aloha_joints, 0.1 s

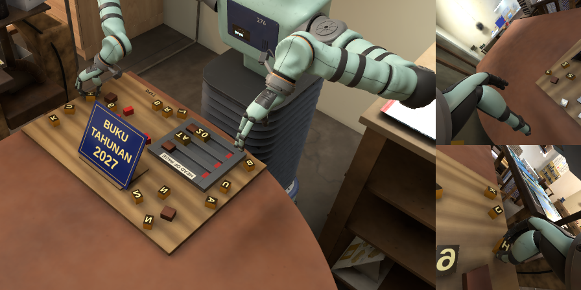R joints 56 84 -74 123 59 -89 140, 449 -373 780, 0 0 -100, 74 -67 0, 26, tips 13 21 105, 18 59 105, 3 59 105. L joints 81 91 -45 123 110 -96 84, 485 278 1070, 0 0 -100, -100 0 0, 81, tips 13 10 103, 18 -89 104, 3 -90 105. Torso joints 193. Base. Camera 1137 648 1771, -58 -41 -71, -64 76 9
[1.419, 1.597, -0.787, 2.151, 1.914, -1.668, 1.474, 1.00, 0.013, 0.010, 0.103, 0.018, -0.089, 0.104, 0.003, -0.090, 0.105, 0.973, 1.467, -1.293, 2.154, 1.031, -1.552, 2.438, 0.32, 0.013, 0.021, 0.105, 0.018, 0.059, 0.105, 0.003, 0.059, 0.105, 0.193, 0.000, 0.000, 0.000]

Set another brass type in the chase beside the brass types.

[1.419, 1.598, -0.787, 2.152, 1.914, -1.667, 1.474, 1.00, 0.013, 0.010, 0.103, 0.018, -0.089, 0.104, 0.003, -0.090, 0.105, 1.000, 1.501, -1.273, 2.189, 1.086, -1.577, 2.429, 0.13, 0.014, 0.035, 0.101, 0.017, 0.050, 0.103, 0.004, 0.054, 0.104, 0.193, 0.000, 0.000, 0.000]
